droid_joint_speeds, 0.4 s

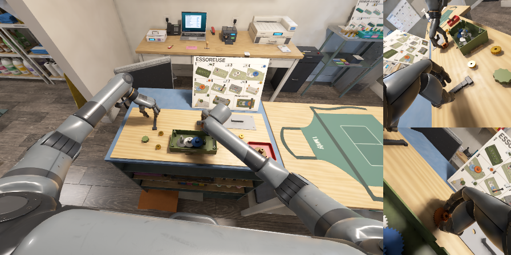R joints 30 20 -47 88 14 -63 38, 609 -22 35, 0 0 -100, 95 30 0, 31, tips 17 23 123, 26 71 125, 6 70 125, -13 41 67. L joints 37 46 -27 71 90 -78 -69, 612 285 71, 0 0 -100, -18 98 0, 25, tips 17 -26 124, 25 -68 124, 6 -67 125, -13 -40 67. Torso joints 747. Base. Head 6 53. Camera 124 8 644, 60 6 -80, 10 -99 0

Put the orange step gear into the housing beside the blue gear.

[0.00, 0.00, 0.00, 0.00, 0.00, 0.00, 0.00, 0.81, 0.000, 0.016, 0.000, -0.003, -0.021, 0.000, 0.000, -0.022, -0.002, 0.000, 0.000, 0.000, 0.00, 0.00, 0.00, 0.00, 0.00, 0.00, 0.00, 0.74, 0.000, 0.000, 0.000, 0.000, 0.000, 0.000, 0.000, 0.000, 0.000, 0.000, 0.000, 0.000, 0.000, 0.000, 0.000, 0.000, 0.00, 0.00]
